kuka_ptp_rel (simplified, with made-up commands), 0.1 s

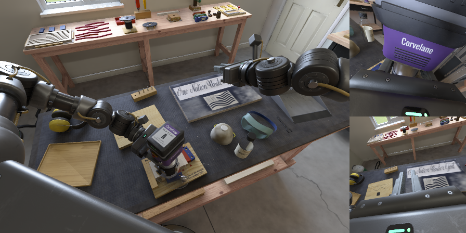R joints 89 22 -89 101 -29 -30 -75, 655 49 332, 63 65 -42, 71 -70 0, 17. L joints 75 55 -122 114 -1 34 -134, 359 134 144, -20 -95 -25, -98 21 1, 61. Torso joints 831. Base. Head 20 50. Camera 124 27 669, 60 22 -77, 34 -94 0

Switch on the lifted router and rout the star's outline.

L: PTP_REL {A1 -0.05, A2 0.14, A3 -0.05, A4 0.23, A5 -0.04, A6 -0.13, A7 -0.15}
L: GRIP(51.2)
